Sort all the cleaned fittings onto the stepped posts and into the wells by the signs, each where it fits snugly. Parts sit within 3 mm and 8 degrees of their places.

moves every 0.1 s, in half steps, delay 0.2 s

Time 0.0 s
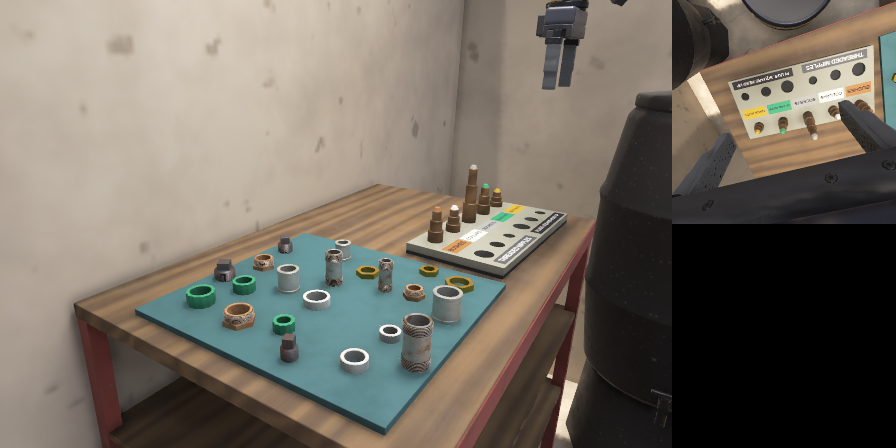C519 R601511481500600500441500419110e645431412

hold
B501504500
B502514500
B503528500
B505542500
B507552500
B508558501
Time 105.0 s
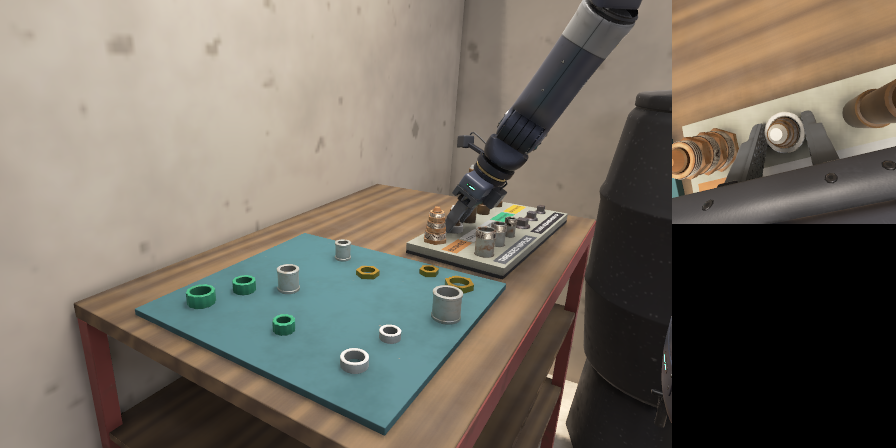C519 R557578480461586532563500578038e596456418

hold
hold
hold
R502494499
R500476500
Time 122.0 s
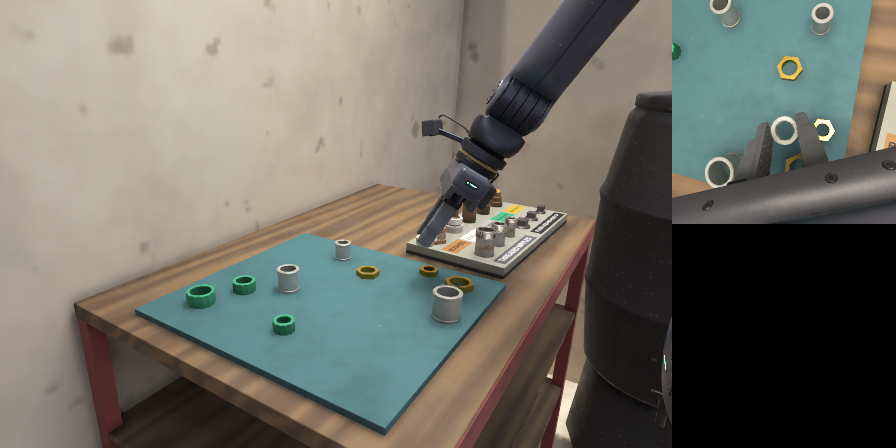C519 R534564428450586508518501598026e590440391

R541478594502526499500
R542478596500528500500
R544480595500528500500
R545484597502528499500
R543490593502526499500
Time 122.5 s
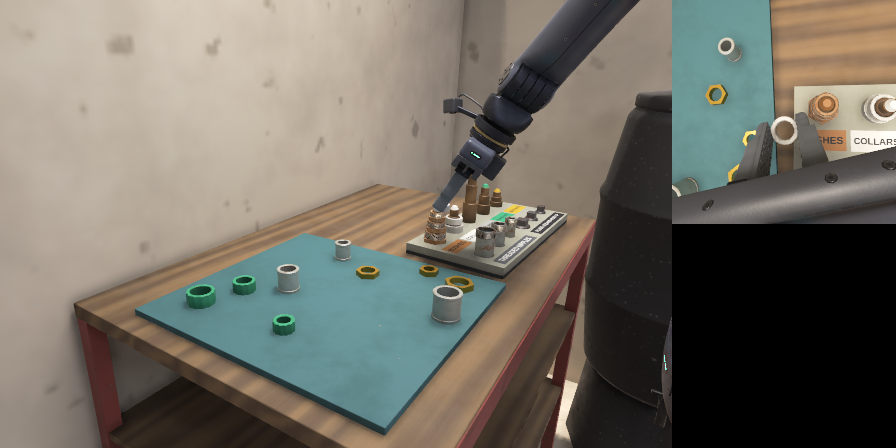C519 R546558454454587520542501591026e597440397

R541502587502526499500
R539514580500524500500
R523526551500514500500
R512530523502506499500
R504520505
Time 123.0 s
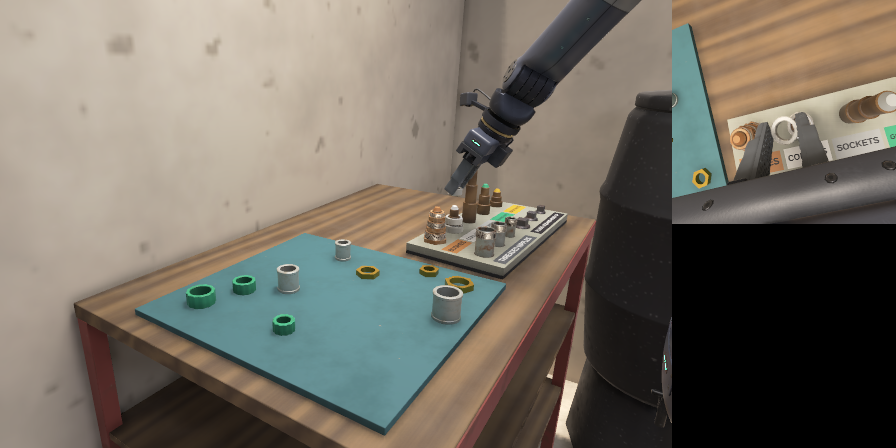C519 R557559478460587530562501579026e601445406

R502506499500502500500
hold
R499498498
hold
R499500496
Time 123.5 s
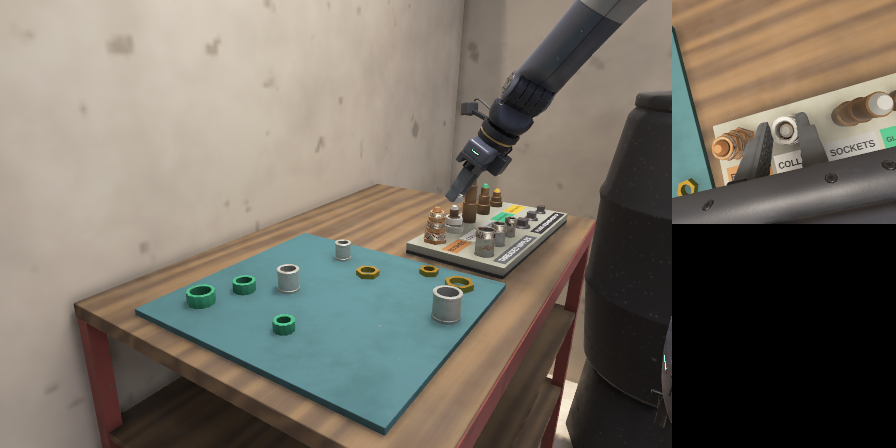C519 R558563480461587532563500577026e600448410

R499504496500498500500
R501514496
R502522499
R502522499
R502520499
R502518499
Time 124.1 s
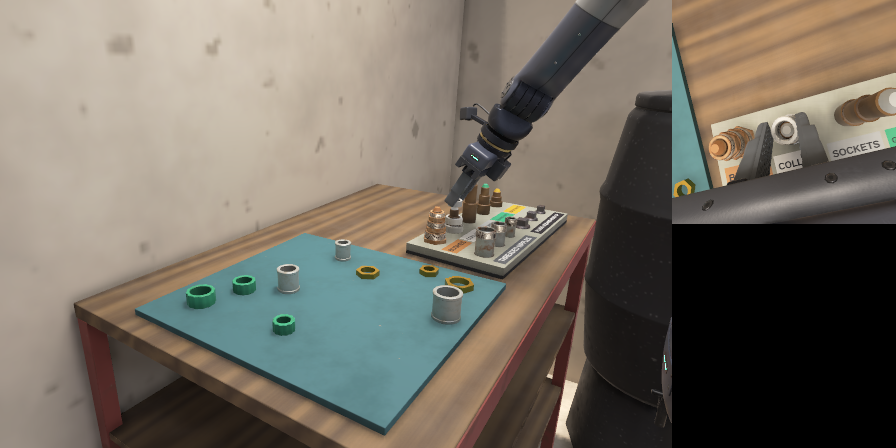C519 R557566479461587531563500578026e599449411

R502518499
hold
R502502499500502500500
hold
hold
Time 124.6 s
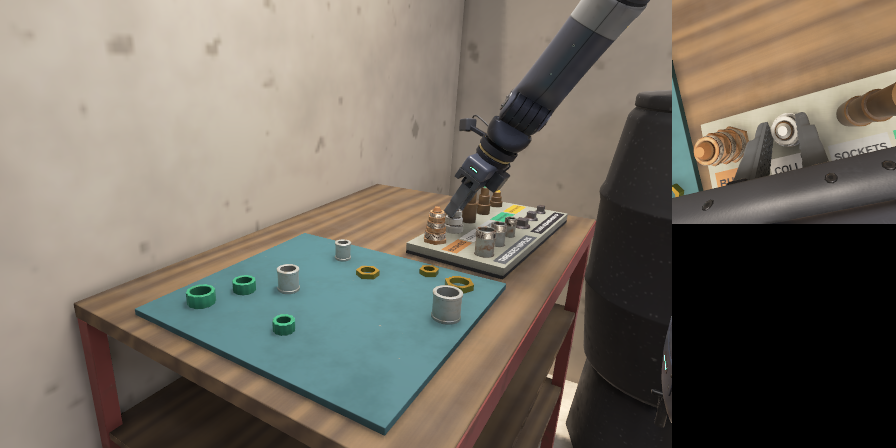C519 R558570479461587531563500578027e598451414

R502502499499500498527
hold
R500500500500500500500
hold
hold
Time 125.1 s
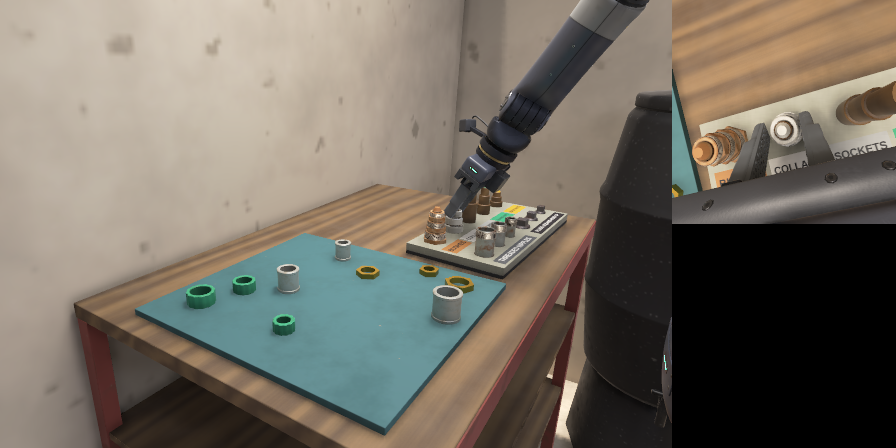C519 R558571479462587531563500577038e598452414

hold
R501496497
R501482497
R500464494500498500500
R494446475500492500500
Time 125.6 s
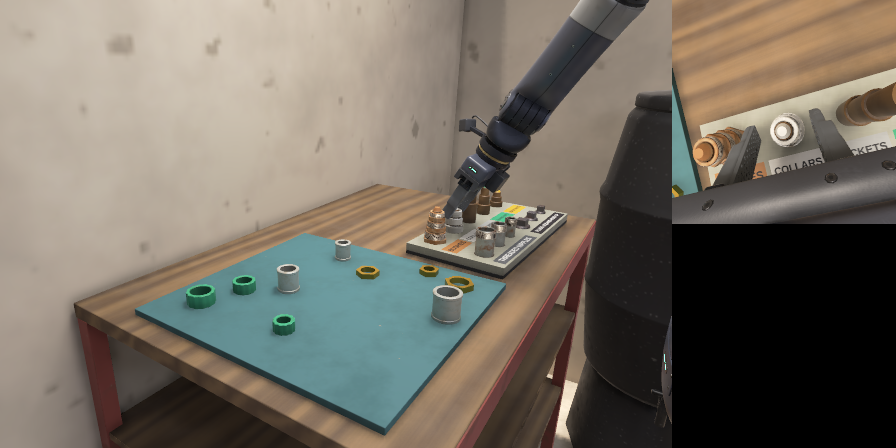C519 R558570479461587531563500577053e598451414

R488438451500486500500
R481448428500480500500
R477466411500476500500
R476484403498472501500
R477494404498472501500
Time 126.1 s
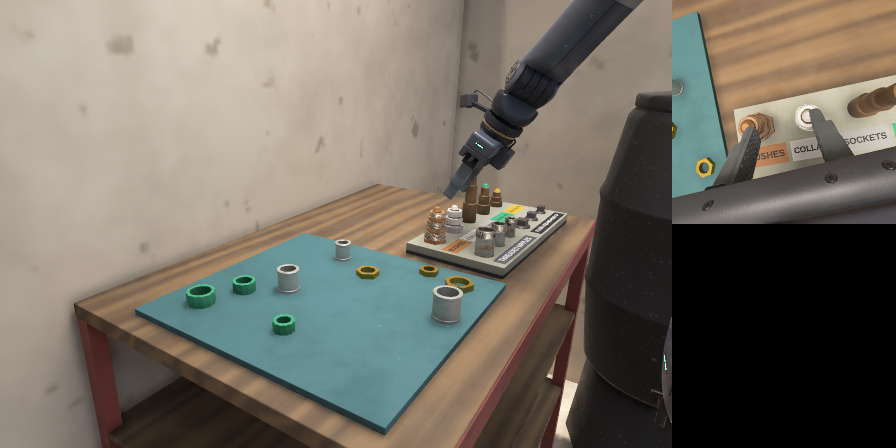C519 R555557470459587528555500583053e601443403

R476500401501472502500
R475506399501472502500
R476510401498472501500
R476512403498472501500
R476512403500472500500
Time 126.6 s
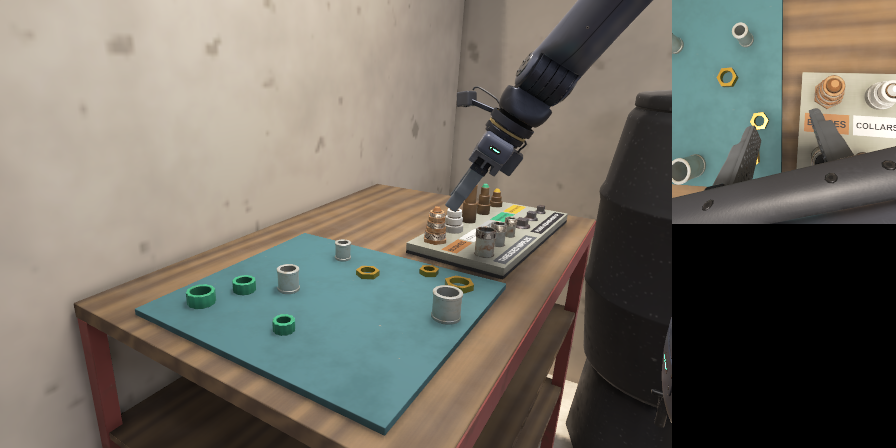C519 R548556443452586516532500595053e601437390

R477512404500472500500
R476514403498472501500
R479518404498472501500
R481524411498474501500
R483530422498478501500
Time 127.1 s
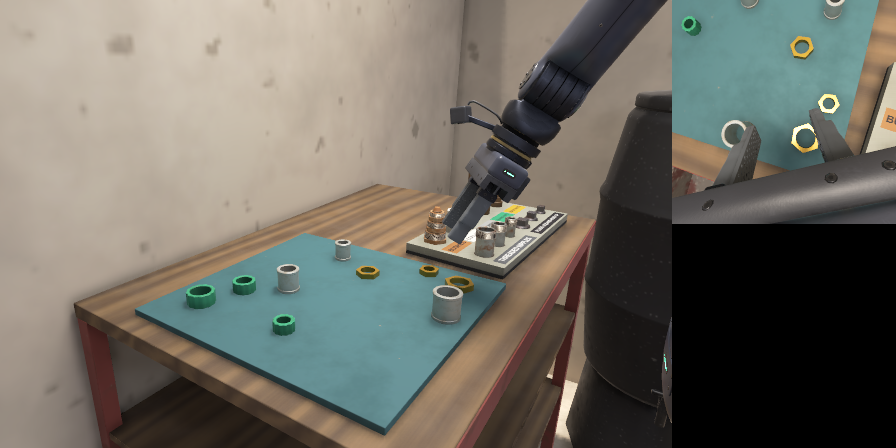C519 R541560416450587503506500600053e598435383

R488534449500486500500
R494530477500494500500
R500518494
hold
hold
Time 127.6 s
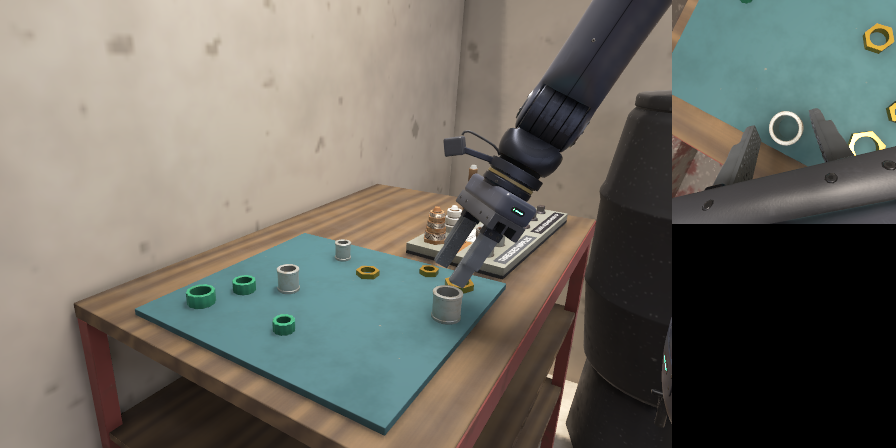C519 R537568399450587495490500599053e589438383

R502498499
R502502499
R502518499500498500500
R499532498
R500536500
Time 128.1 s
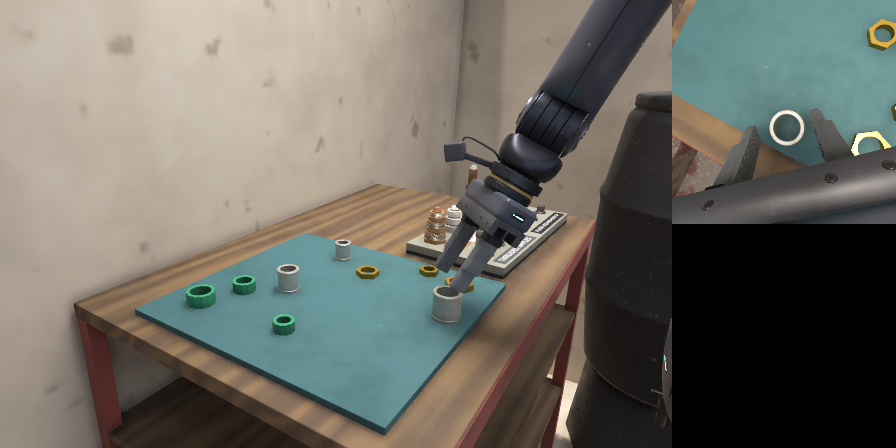C519 R537569399450587494490501599053e588438384

R502532499
R502518499
hold
hold
hold
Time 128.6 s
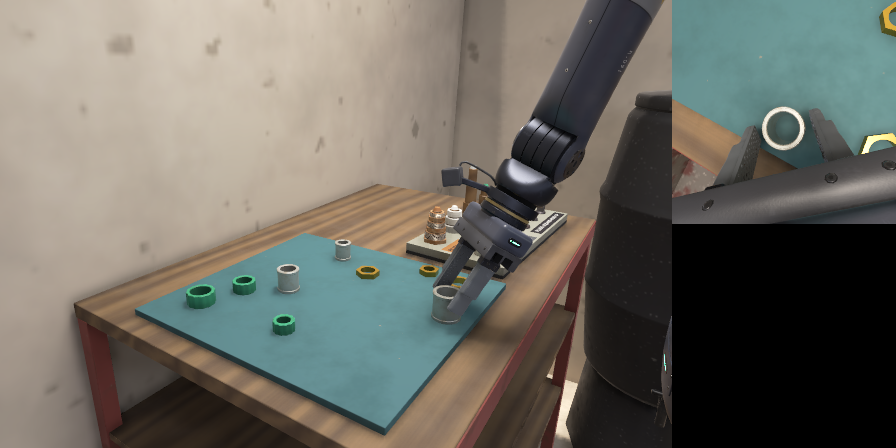C519 R537577399450587494489501599053e581444390

R503498501500500500460
R503498501500500500460
R500500500500500500460
R500500500500500500460
hold
hold
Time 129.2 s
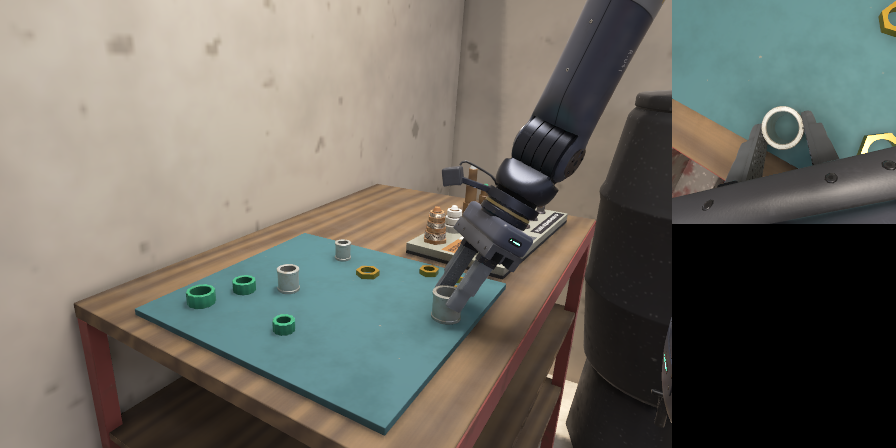C519 R537576399450587494489501599038e581444390

R501490504500502500500
R503472508
R511456526501506502500
R519446553501512502500
R527444575500518500500
R531452587500522500500
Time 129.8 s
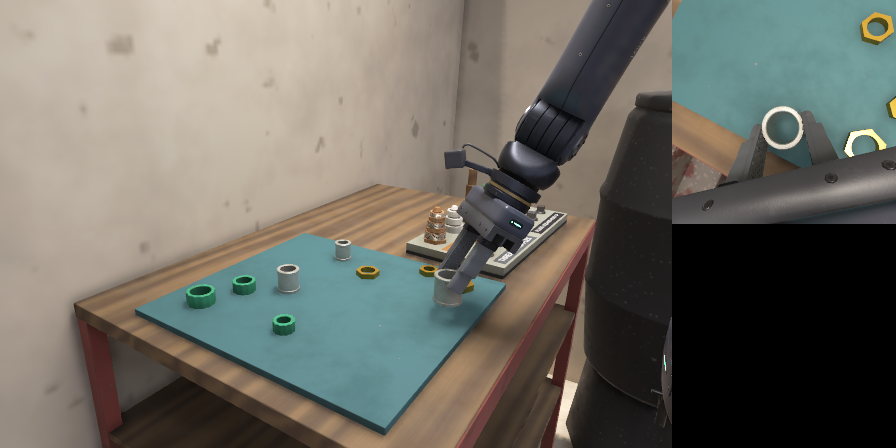C519 R538570403450586496493500600037e587440387

R531458593500522500500
R531462595500522500500
R534462596500524500500
R533466592502524499500
R531464595502524499500
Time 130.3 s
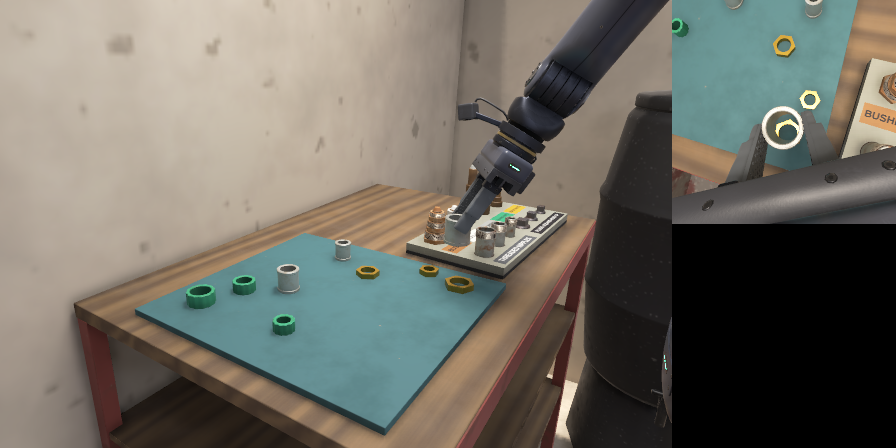C519 R547558427450586505512501599037e600436387

R532464597500524500500
R534464596500522500500
R533466592502522499500
R533464594502524499500
R533464594500524500500
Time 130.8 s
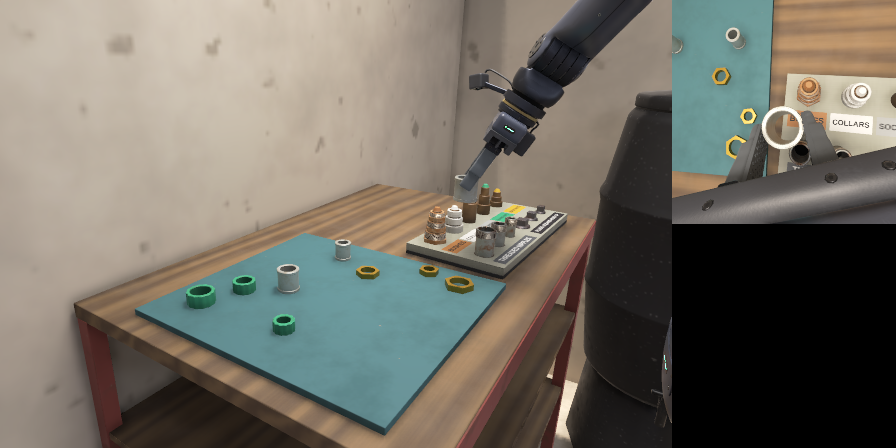C519 R556548454453587516534501594037e606436390

R533464594500522500500
R533466594502522499500
R532472591502524499500
R532480591500524500500
R526494573500518500500
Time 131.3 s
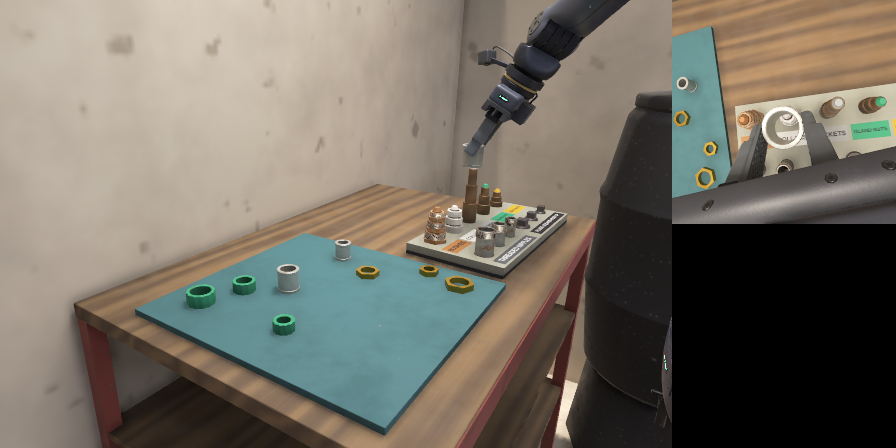C519 R566539482459587527556500583037e609439399

R516514543502510499500
R508518516
R504508505
hold
hold
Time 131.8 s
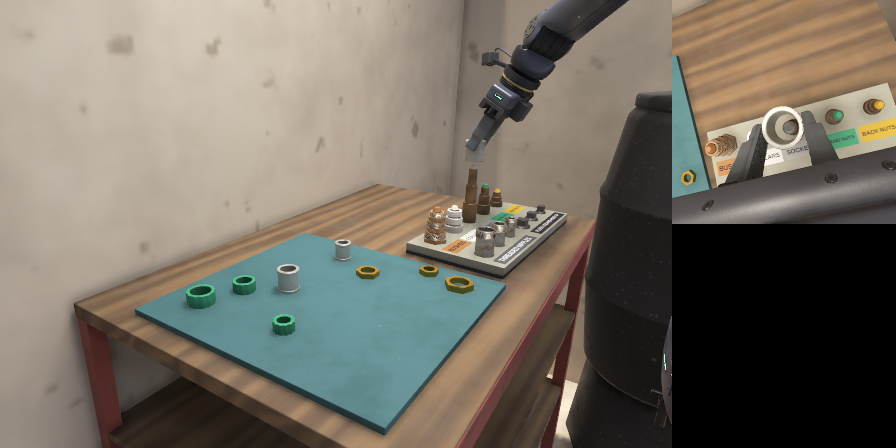C519 R570541493462587531563500578037e609443406

hold
hold
R499498498500502500500
R499498496
hold
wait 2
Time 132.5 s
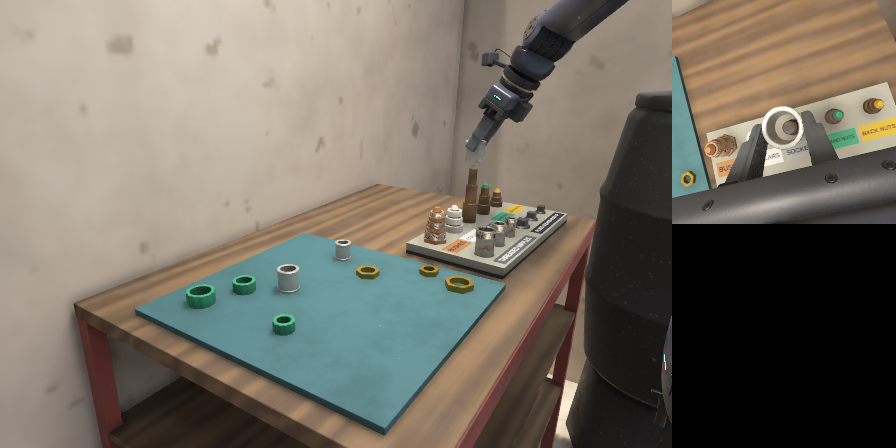C519 R570541493462587531563500577037e609443406

R501500497
R502504499500498500500
R502522499
R502540499
R501554497
R501560497
R501562497
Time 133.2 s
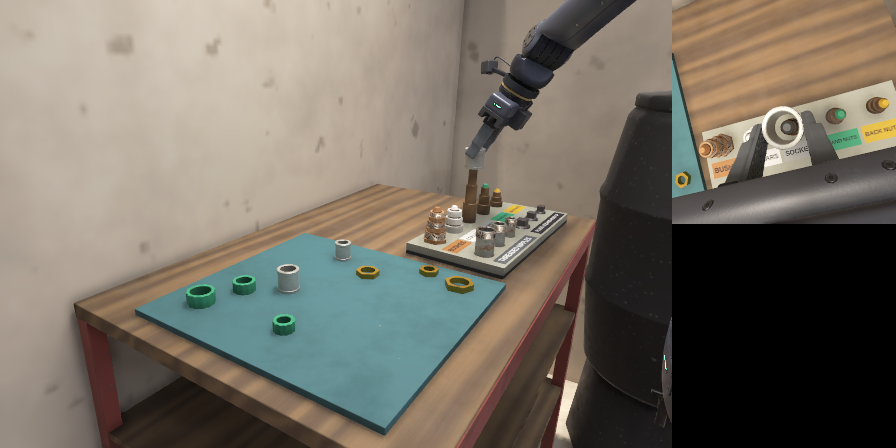C519 R570546493462587531563500578037e608445408

R500556500
R499544498
R501536497
R501538497
R501544497500502500500
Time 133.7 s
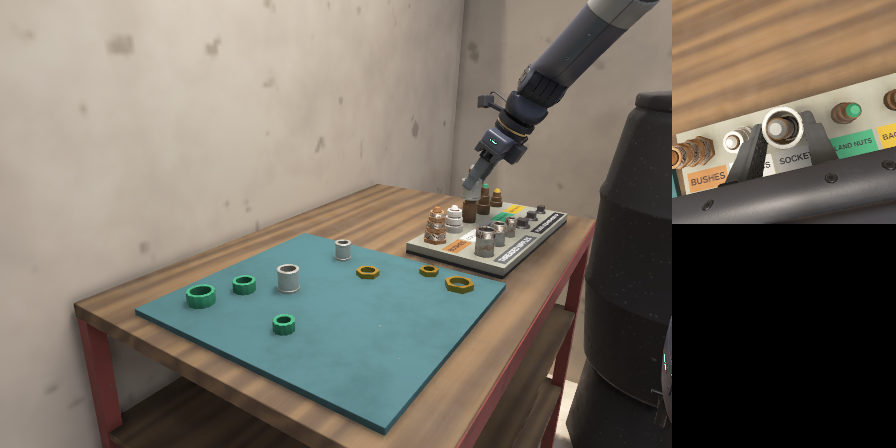C519 R570561493462587531563500578037e606451416

R501544497
R501534497
R502518499
hold
hold
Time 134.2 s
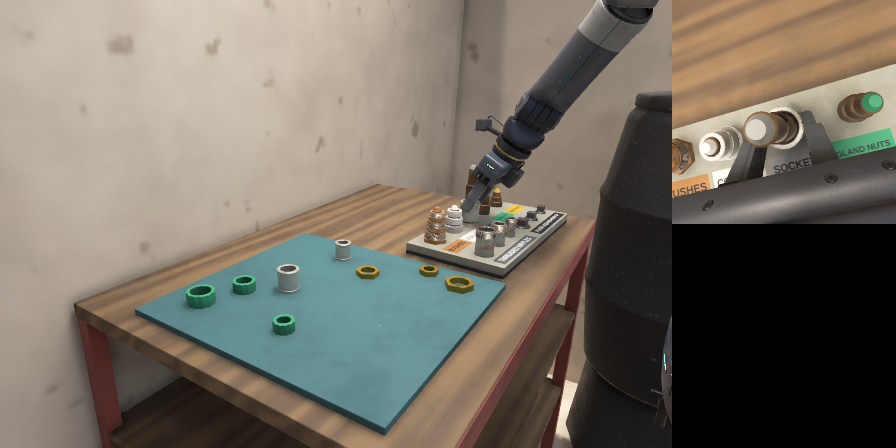C519 R570573493462587531563500577037e605457422

R499502498499500498511
hold
hold
hold
R502488499
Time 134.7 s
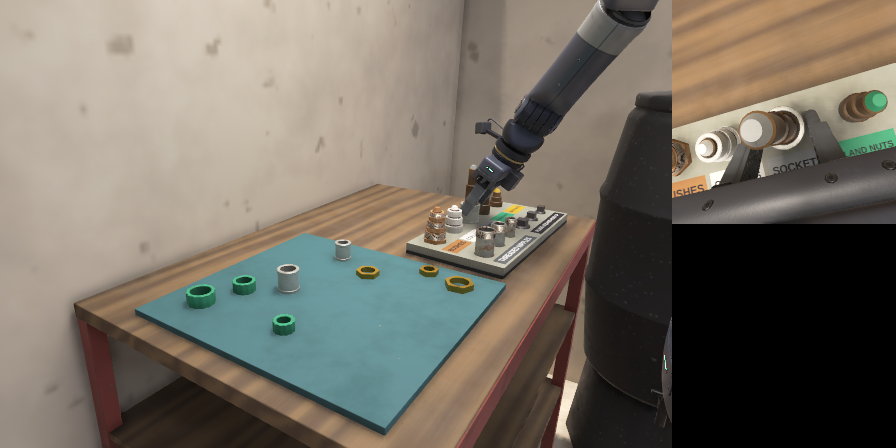C519 R570573493462587531563500577049e604457422

R502468499
R501442497
R499418498
R499402498
R497398497
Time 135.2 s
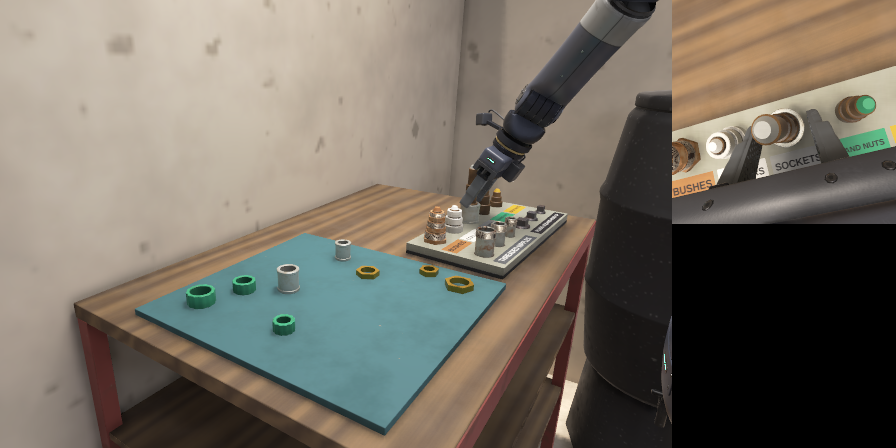C519 R570567493462587531563500577049e605454419

R479414482501496502500
R448448456501492502500
R425478438500490500500
R419500432500490500500
R419510432500490500500
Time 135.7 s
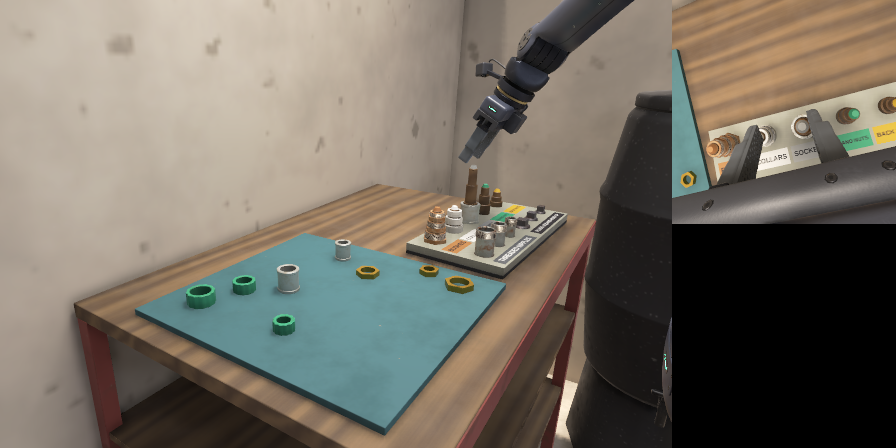C519 R564545489461587530561500579049e606443406

R421516433500490500500
R421518433501488502500
R421520431499488503500
R421518433498490501500
R422518435500490500500
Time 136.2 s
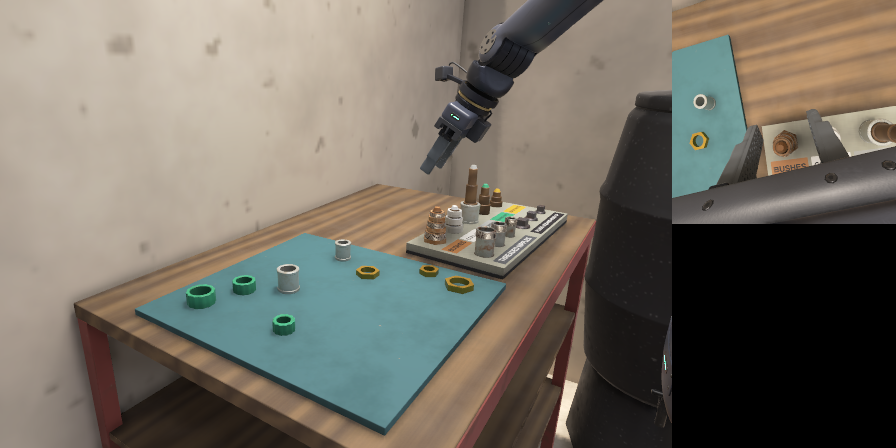C519 R542547470458587526553500585049e597441399

R421520433501490502500
R421520433501490502500
R421518433500488500500
R422516435498488501500
R421518433498490501500
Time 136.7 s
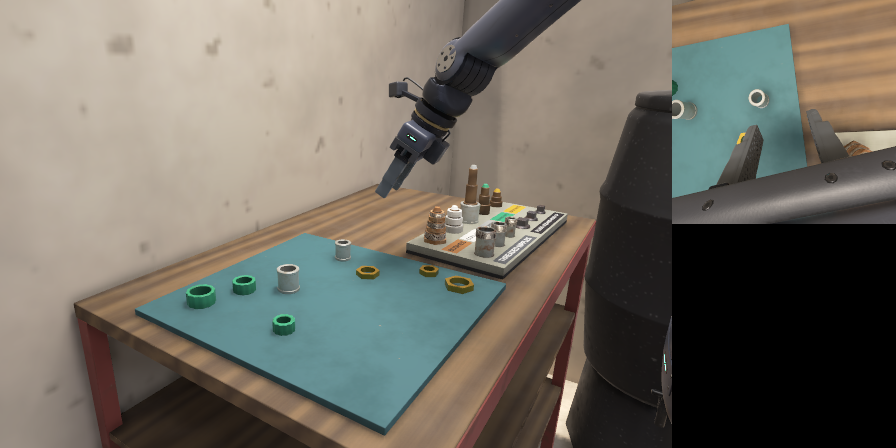C519 R519553452456587522545500589049e586443394

R421518433501490502500
R421520433501490502500
R423522433501490502500
R424526436500490500500
R430532441500490500500
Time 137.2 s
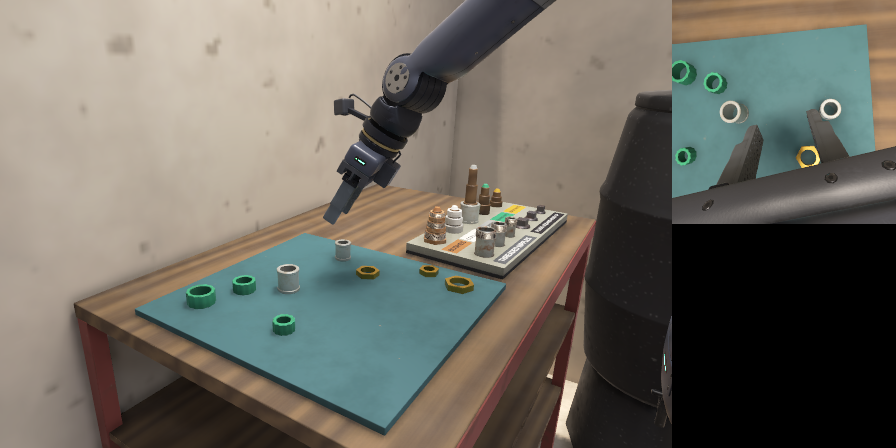C519 R495559432453587517535500594049e571449388

R447536454499492503500
R472536473499496503500
R491524490
R499510498
hold
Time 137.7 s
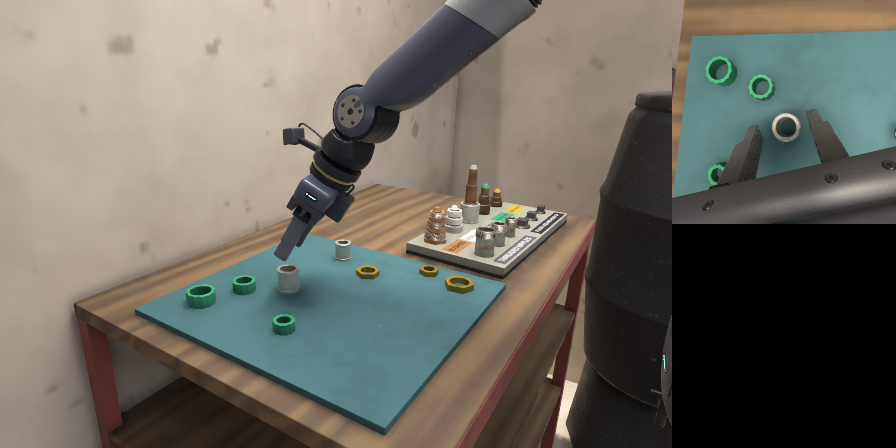C519 R481568421452587514529500596049e562456386

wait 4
R503498501
hold
R503498501
hold
hold
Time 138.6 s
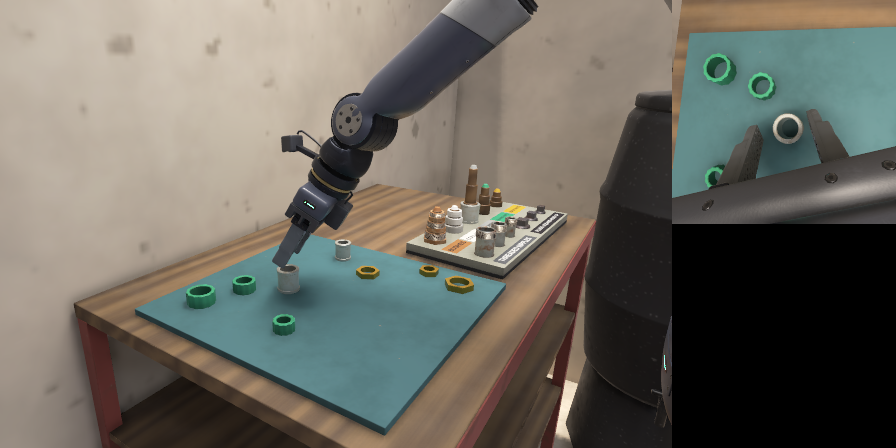C519 R481569421452587514529501596049e561457386

R503516501
R503532501
R502538499
R502532499
R502518499
hold
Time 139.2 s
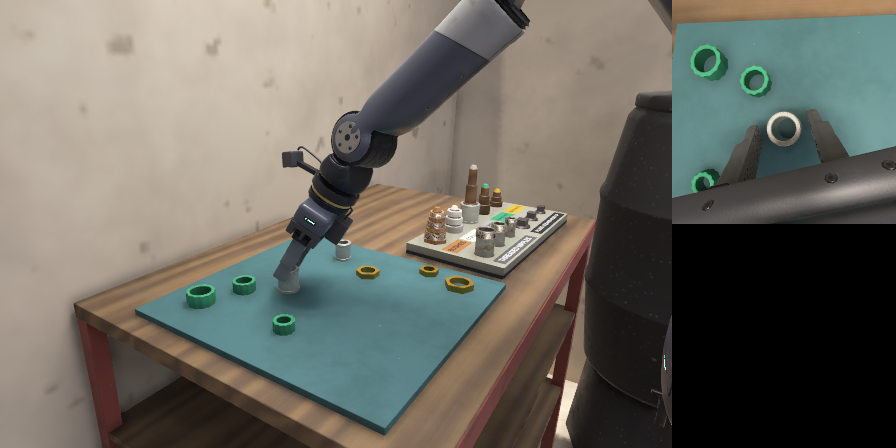C519 R481576421452587514529501596049e558460388

hold
R502496499500500500460
R502498499500500500460
R502498499500500500460
R503498501500500500465
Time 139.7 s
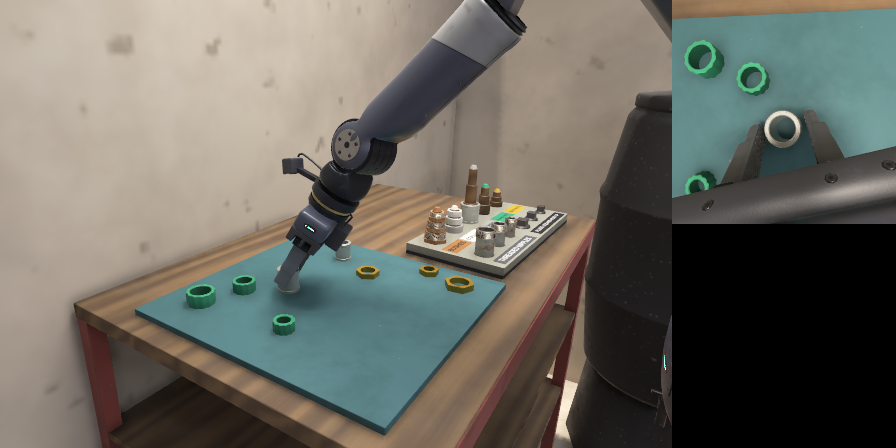C519 R481578421452587514529501596039e557462388

hold
hold
R503494501
R508480504
R516462510
R537448528500504500500
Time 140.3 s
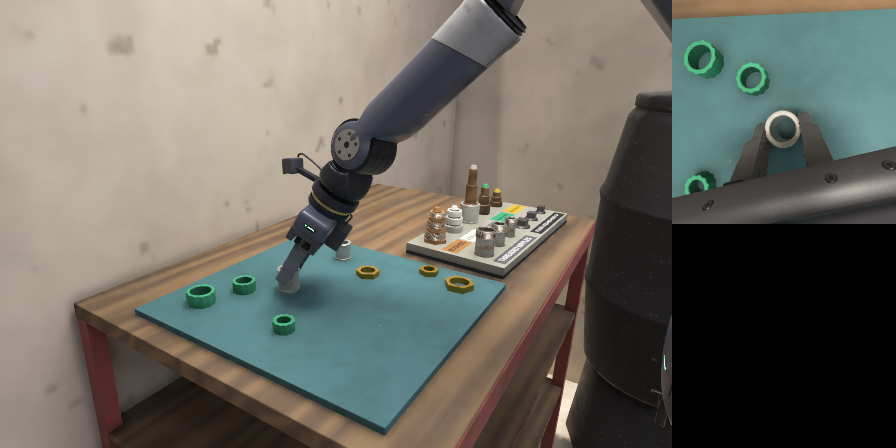C519 R481577421452587514529501596031e557461388

R557444546500508500500
R574448558500510500500
R578458563500510500500
R580464564500510500500
R583466565500510500500
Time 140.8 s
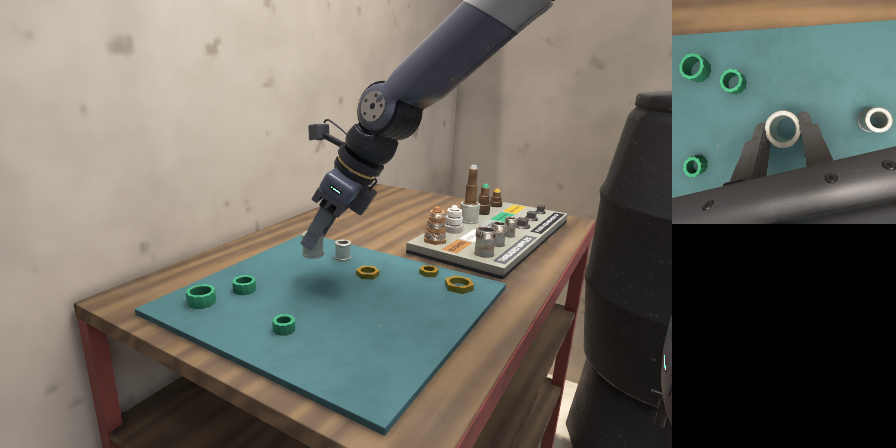C519 R492565430453587516533501594031e568452390

R583468567502510499500
R583468565502510499500
R580468564500510500500
R581468566500510500500
R581468566500512500500
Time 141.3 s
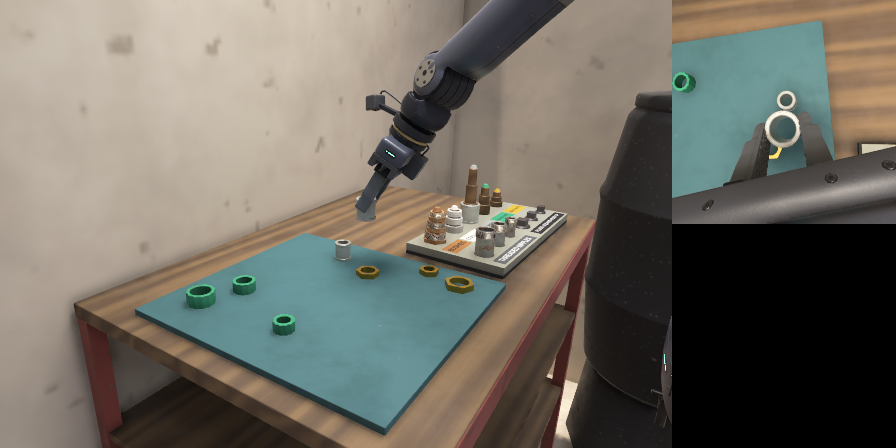C519 R514556448454586521542500591031e583445394

R580468564500512500500
R580466564500510500500
R581466566502510499500
R578468565502510499500
R578470565500510500500
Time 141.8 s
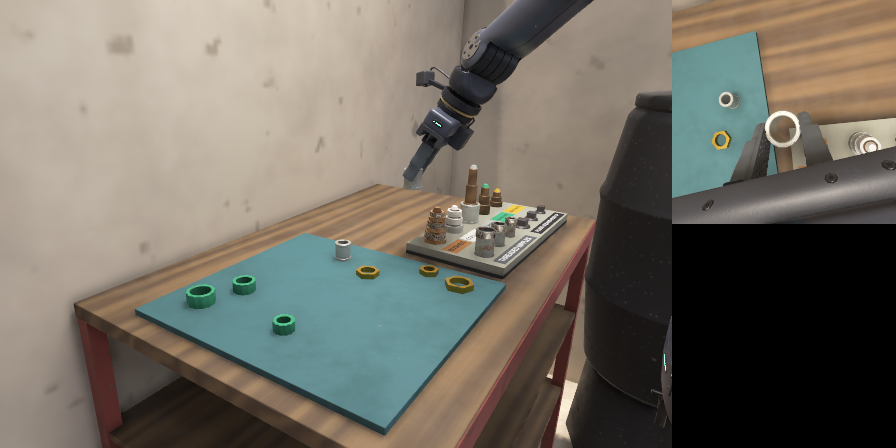C519 R536548466456586525551501586031e595441397

R580470564500510500500
R580472564500510500500
R580478564500512500500
R571490557502510499500
R549508539502506499500
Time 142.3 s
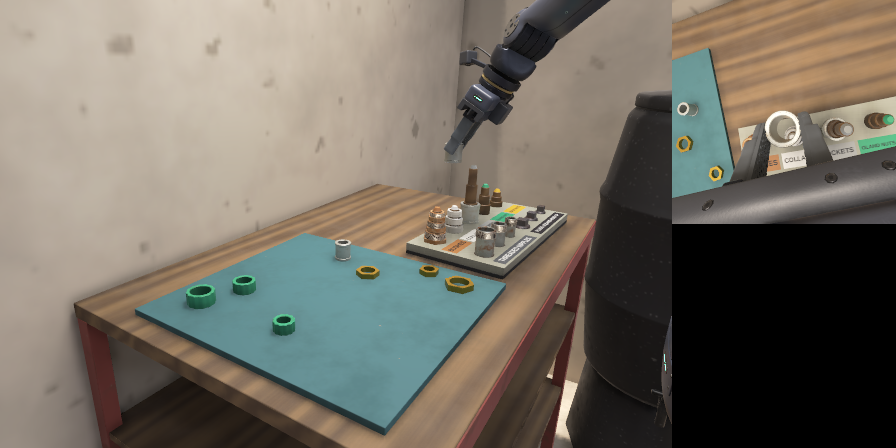C519 R558539484459586529559501581031e605441401

R527520518
R511516507500502500500
hold
hold
hold
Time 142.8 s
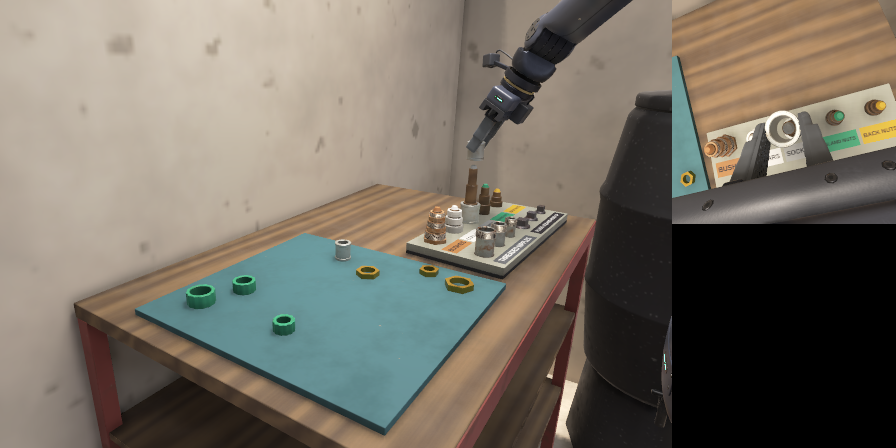C519 R570541493461586531563501578031e609444407

hold
hold
R499498496
hold
R499498498
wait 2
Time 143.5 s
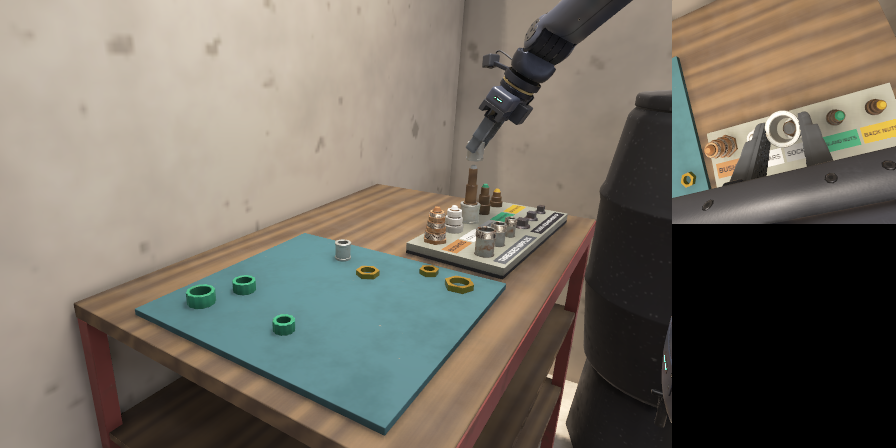C519 R569541493461586531563501578031e609444406

R500502500
R500508500499500498500
R501522497
R501536497
R501544497
R502546499
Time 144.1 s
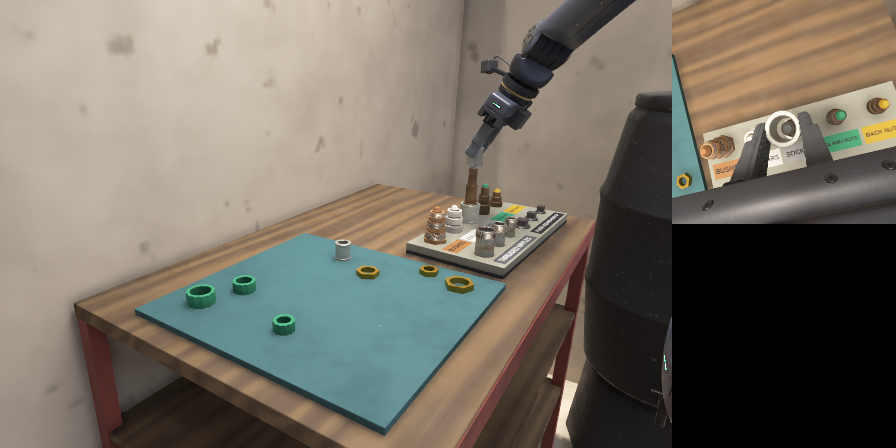C519 R569545493461587531563500578031e608444408

R501540497
R501530497
R499532498
R499538498
R502538499
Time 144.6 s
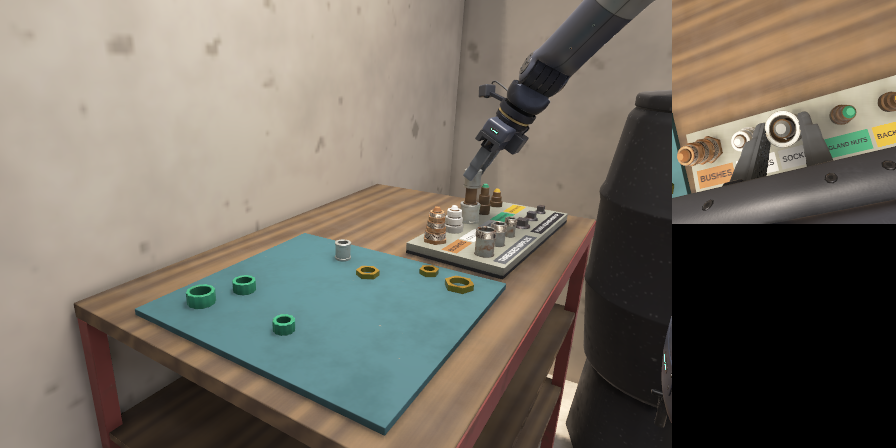C519 R569556493461587531563500578031e607449413

R502528499
R501514497
R501504497
hold
R501502497500500500500
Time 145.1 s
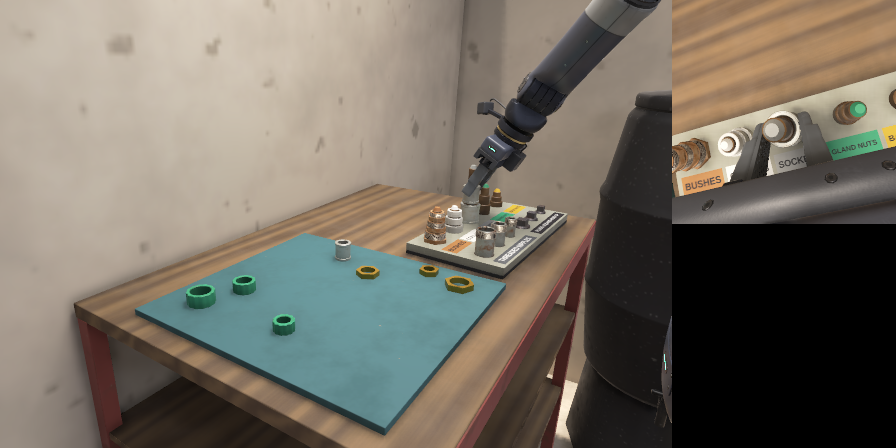C519 R569564493461587531563500578031e606452417

hold
hold
R501502497500500500511
hold
hold
hold
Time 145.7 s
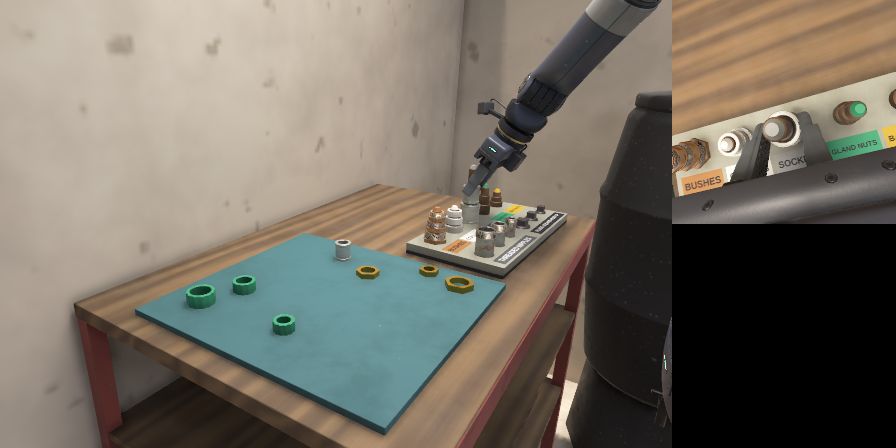C519 R569564493461586532563500578034e606452417

R500494500
R500480500
R499460498
R499434498
R494416496
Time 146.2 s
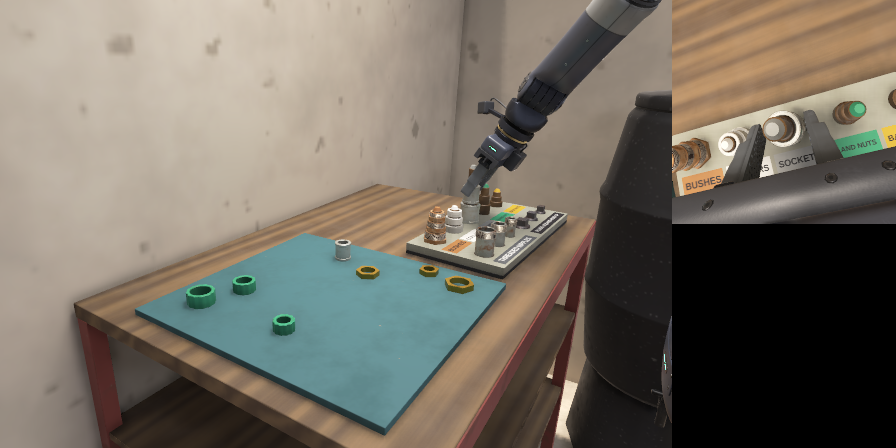C519 R569562493461587532563500578042e606452417

R475416483500498500500
R455426471
R433454457500496500500
R422484448500494500500
R417508445
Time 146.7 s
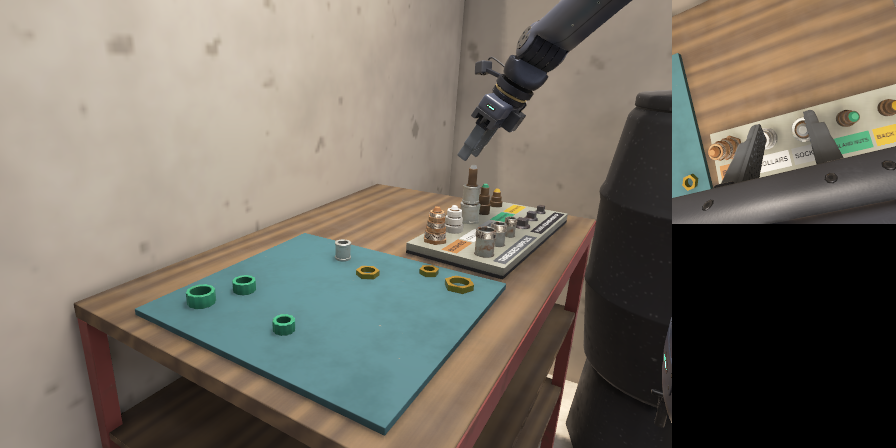C519 R564543490461586531562500578042e606443405

R417520447500496500500
R417528447498494501500
R422532448498494501500
R422536450500496500500
R420536448501496502500
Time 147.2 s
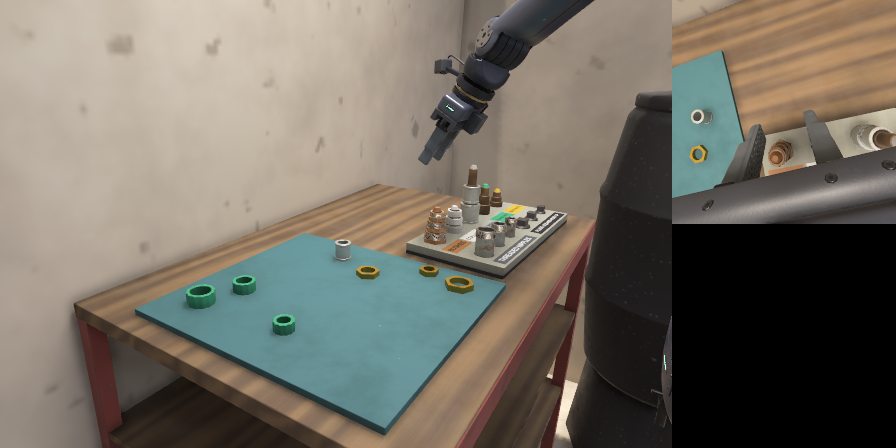C519 R542545476460587529559500581042e597442400

R422536450501496502500
R424538449500494500500
R424540449500494500500
R427540450
R432546455501496502500
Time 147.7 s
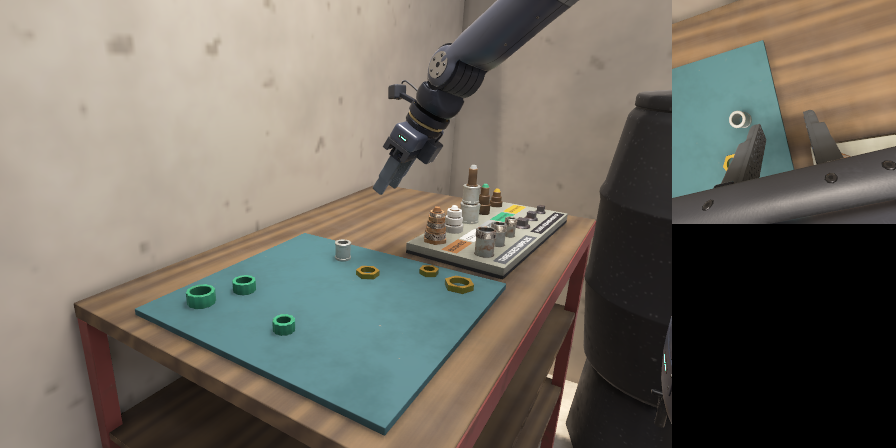C519 R520555462459587527555500583042e584447399

R443548462
R465542476498498501500
R484532489498498501500
R497518497
hold
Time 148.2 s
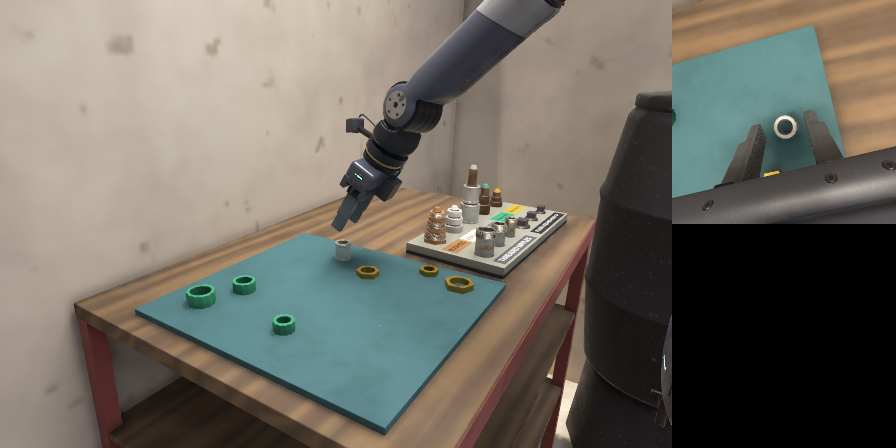C519 R503568451458587526553500585042e571455399

hold
hold
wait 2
R504498501
hold
hold
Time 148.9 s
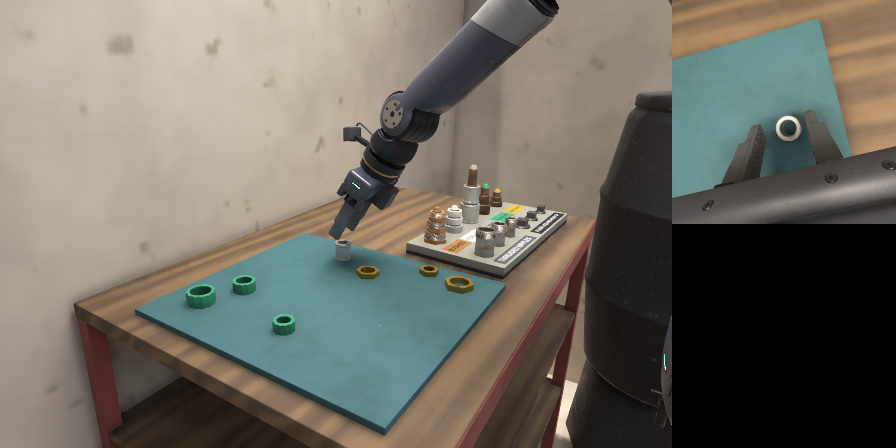C519 R502570451457587526552501585042e570456400

hold
R502516499
R500534500
R500538500
R502530499
R502518499
